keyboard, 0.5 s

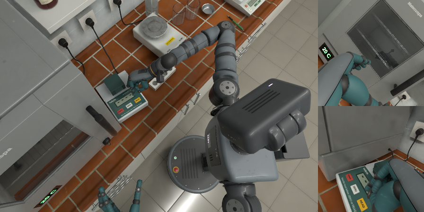R -103 845 355, -24 86 -45, -96 -17 20, 0, tips 21 44 80, 18 47 124, 6 44 75, -10 40 66, -22 39 60. L -111 676 -31, -19 1 98, 98 5 18, 96, tips 15 12 123, 21 -106 124, 4 -106 125, -13 -107 122, -28 -104 102. Camera 958, 1 94 33, 100 -1 0

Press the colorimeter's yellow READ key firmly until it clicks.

R> d9 f27 s7 i1 q5
